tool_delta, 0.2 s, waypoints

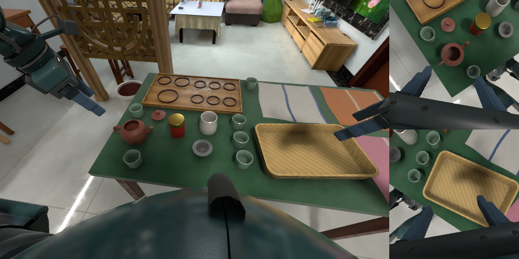R 345 257 231, -21 94 28, 80 0 60, 85. L -255 258 312, 28 94 20, 61 -1 -80, 82. Base. Head 8 50. Camera 458, 0 77 64, 100 0 0

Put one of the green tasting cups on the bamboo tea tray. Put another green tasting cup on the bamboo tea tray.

R513476516501499499487 L495514520500500500490 B500500500 E500499
